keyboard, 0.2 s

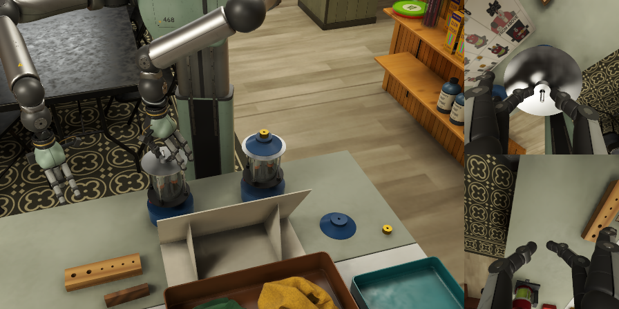R -536 943 1044, 0 100 0, 60 0 -80, 15, tips 0 -17 145, 23 96 135, 0 16 147, -23 103 129. L -222 895 1105, 3 100 -3, -89 4 46, 22, tips 0 22 145, 23 -82 144, 0 -18 146, -23 -77 145. Base. Camera 1146, -1 63 78, 100 2 0

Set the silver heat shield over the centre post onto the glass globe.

L> a1 f10 x14
